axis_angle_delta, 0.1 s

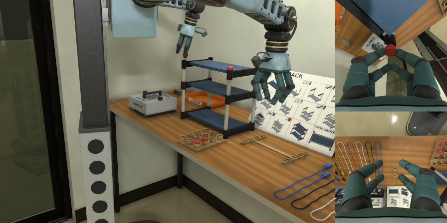R 403 -361 1061, 0 0 -100, -37 93 0, 32, tips 19 -24 131, 19 24 131, -19 24 131, -19 -24 131. L 312 283 1114, -25 10 -96, -39 -92 0, 17, tips 18 16 130, 19 -18 131, -19 -5 127, -19 5 127. Base. Camera -92 -1131 1297, 22 92 -31, 97 -23 1

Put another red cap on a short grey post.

right position: 0.0 0.0 0.0; index: 0.0 0.0 0.0; middle: 0.0 0.0 0.0; ring: 0.0 -0.1 0.0
left position: -0.2 0.0 -0.2; rotation: 0.47 -0.88 0.00 0.7; gripper: 0.2; thumb: 0.0 -2.1 -1.0; index: 0.0 3.5 -2.1; middle: 0.0 2.2 -1.4; ring: 0.0 -2.3 -1.5
base: 0.0 0.0 0.0
